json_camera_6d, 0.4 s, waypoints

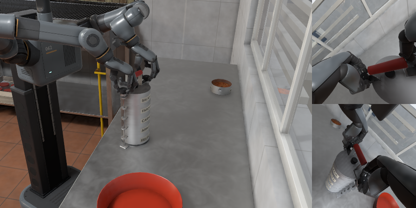R -123 -57 1147, -4 88 48, 99 -2 12, 19, tips 17 29 123, 25 65 124, 6 64 124, -13 40 63. L -41 -112 1255, -3 88 48, -98 -11 14, 19, tips 16 -29 123, 25 -64 124, 6 -65 124, -13 -40 63. Base. Camera 764, 3 -88 -47
{"right": {"position": [-0.123, -0.057, 1.147], "rotation": [-0.119, -0.481, 0.869, 0.992, -0.025, 0.122], "gripper": 0.019, "thumb": [0.017, 0.029, 0.123], "index": [0.025, 0.065, 0.124], "middle": [0.006, 0.064, 0.124], "ring": [-0.013, 0.040, 0.063]}, "left": {"position": [-0.041, -0.112, 1.255], "rotation": [-0.176, 0.468, -0.866, -0.984, -0.110, 0.141], "gripper": 0.019, "thumb": [0.016, -0.029, 0.123], "index": [0.025, -0.064, 0.124], "middle": [0.006, -0.065, 0.124], "ring": [-0.013, -0.040, 0.063]}, "base": [0.000, 0.000, 0.000]}

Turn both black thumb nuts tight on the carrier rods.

{"right": {"position": [-0.121, -0.057, 1.147], "rotation": [0.452, -0.410, 0.792, 0.891, 0.248, -0.380], "gripper": 0.004, "thumb": [0.019, 0.048, 0.117], "index": [0.024, 0.055, 0.121], "middle": [0.006, 0.056, 0.121], "ring": [-0.013, 0.041, 0.058]}, "left": {"position": [-0.040, -0.113, 1.256], "rotation": [-0.794, 0.266, -0.546, -0.607, -0.396, 0.689], "gripper": 0.004, "thumb": [0.019, -0.047, 0.117], "index": [0.024, -0.054, 0.121], "middle": [0.006, -0.057, 0.121], "ring": [-0.013, -0.040, 0.059]}, "base": [0.000, 0.000, 0.000]}
